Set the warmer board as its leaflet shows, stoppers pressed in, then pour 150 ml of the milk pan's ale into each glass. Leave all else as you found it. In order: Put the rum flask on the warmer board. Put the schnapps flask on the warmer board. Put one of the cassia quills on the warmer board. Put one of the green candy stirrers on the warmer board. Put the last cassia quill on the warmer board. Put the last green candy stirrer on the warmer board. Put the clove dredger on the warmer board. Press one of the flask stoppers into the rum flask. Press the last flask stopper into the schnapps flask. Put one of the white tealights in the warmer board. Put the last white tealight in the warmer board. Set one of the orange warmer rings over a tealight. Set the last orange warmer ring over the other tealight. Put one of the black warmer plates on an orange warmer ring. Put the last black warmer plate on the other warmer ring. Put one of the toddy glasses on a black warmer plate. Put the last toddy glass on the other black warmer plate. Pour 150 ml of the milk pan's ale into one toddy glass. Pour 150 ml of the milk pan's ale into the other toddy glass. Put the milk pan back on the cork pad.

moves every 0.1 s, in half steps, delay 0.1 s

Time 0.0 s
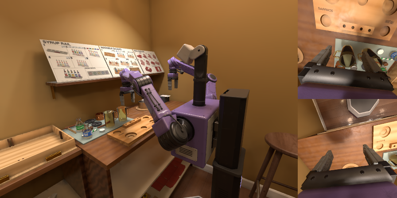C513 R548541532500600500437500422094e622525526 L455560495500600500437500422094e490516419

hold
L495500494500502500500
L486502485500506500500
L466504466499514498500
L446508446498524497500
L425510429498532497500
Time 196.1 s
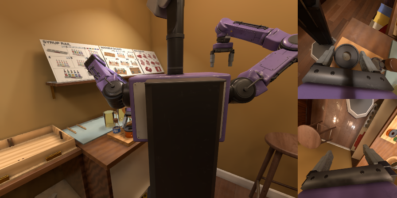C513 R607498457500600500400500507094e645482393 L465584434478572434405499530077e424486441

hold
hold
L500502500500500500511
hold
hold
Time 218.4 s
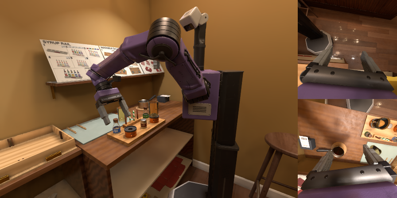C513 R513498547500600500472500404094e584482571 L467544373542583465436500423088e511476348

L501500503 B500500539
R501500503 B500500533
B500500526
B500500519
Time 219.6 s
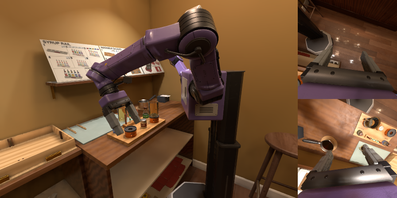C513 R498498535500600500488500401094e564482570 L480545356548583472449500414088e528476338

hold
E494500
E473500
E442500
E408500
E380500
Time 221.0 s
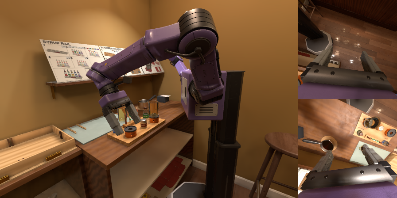C513 R498498535500600500488500401094e564482570 L480544356548583472449500414088e528476338

hold
hold
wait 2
R492512497500500504500
R484526494501498508500
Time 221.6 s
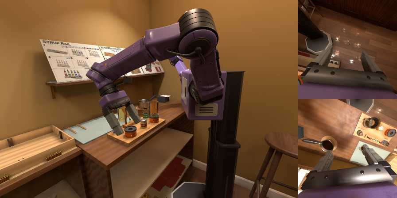C513 R498498535500600500488500401094e564482570 L480544356548583472449500414088e528476338

R467552486502498514500
R449576479502496519500
R434594471502496519500
R424600464501494517500
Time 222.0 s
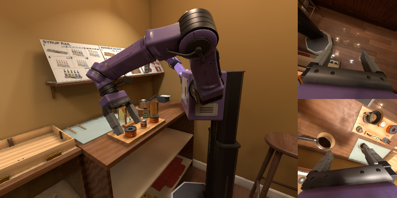C513 R492507532492600501489500401094e561487572 L480544356548583472449500414088e528476338

R420602459500494511500e446534502
R419602456499494503500
R418600454498494496500
R418600454499492492497
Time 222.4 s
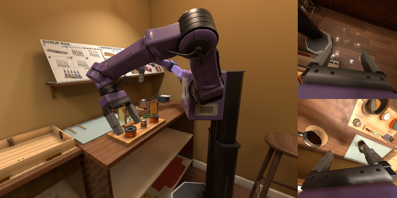C513 R479524526488599502493501400094e552493573 L480544356548583472449500414088e528476338

R417598452498492490500
R417596452498492486500e407516454
R416594450499494483500e402520443
R416594450500494480500e400526433
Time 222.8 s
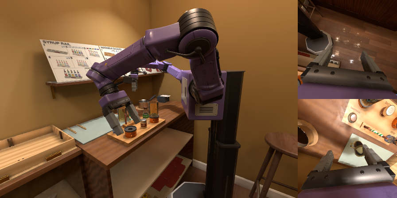C513 R465540518495600500497500400091e538494567 L480544356547583472449500414088e528476338

R415592448499494478500
R417590447498492477500
R421586450500492476500
R427580454500494476500
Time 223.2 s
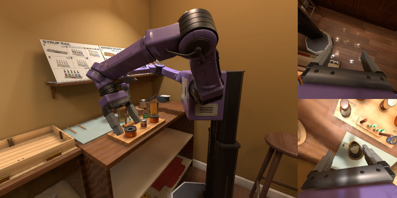C513 R451555510509600500501500400091e521498554 L480545356547583472449500414088e528476338

R441562463501496482500
R459544472501498487500
R478524486
hold
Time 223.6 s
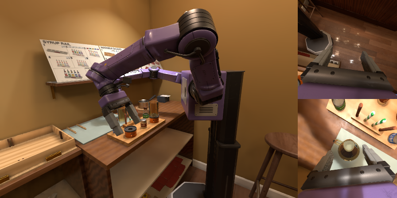C513 R441566504521598501504500400091e508505537 L480545356548583472449500414088e528476338

hold
hold
hold
hold
R500508500
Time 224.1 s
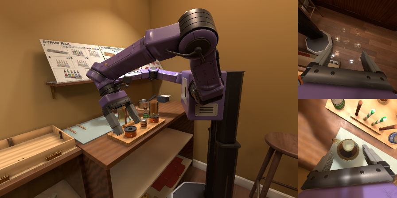C513 R441566504521598501503500400091e507506535 L480544356548583472449500414088e528476338

R503520501e498514505
R504540500e497526508
R506556499
R506560499
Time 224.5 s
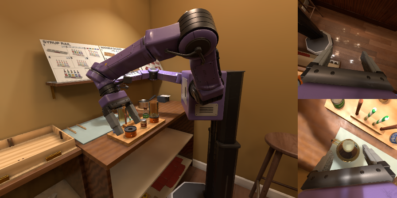C513 R441569504521598501504500400091e507508536 L480544356548583472449500414088e528476339

R506556499
R504544500
R504532500
R503518501
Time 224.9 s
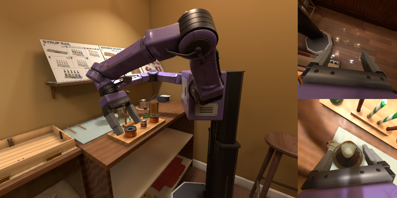C513 R442579503521598501504500400091e506512537 L480545356548583472449500414088e528476338

hold
hold
R500500500500498500472
hold
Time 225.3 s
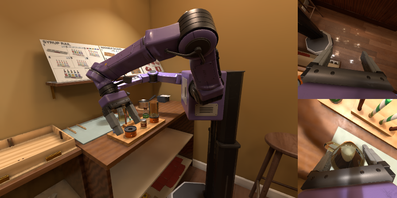C513 R442581503521598501503500400091e506513537 L480545356548583472449500414088e528476338

hold
hold
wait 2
R500496500500496500500
R500490500500490500500
